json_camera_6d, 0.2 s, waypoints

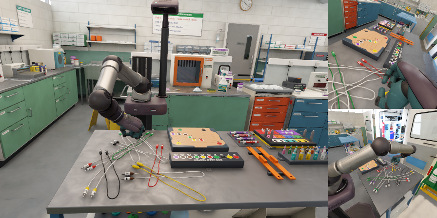R -134 122 860, -7 80 60, 99 -3 15, 3, tips 18 33 104, 19 59 105, 6 43 73, -10 40 65, -21 39 59. Base. Camera 506, 5 -95 -30
{"arm": {"position": [-0.134, 0.122, 0.860], "rotation": [-0.140, -0.602, 0.786, 0.988, -0.030, 0.153], "gripper": 0.003, "thumb": [0.018, 0.033, 0.104], "index": [0.019, 0.059, 0.105], "middle": [0.006, 0.043, 0.073], "ring": [-0.010, 0.040, 0.065], "little": [-0.021, 0.039, 0.059]}, "base": [0.000, 0.000, 0.000]}

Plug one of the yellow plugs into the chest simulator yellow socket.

{"arm": {"position": [-0.087, 0.142, 0.830], "rotation": [-0.333, -0.530, 0.780, 0.936, -0.087, 0.340], "gripper": 0.011, "thumb": [0.018, 0.029, 0.106], "index": [0.018, 0.065, 0.107], "middle": [0.006, 0.043, 0.075], "ring": [-0.010, 0.040, 0.066], "little": [-0.021, 0.039, 0.060]}, "base": [0.000, 0.000, 0.000]}
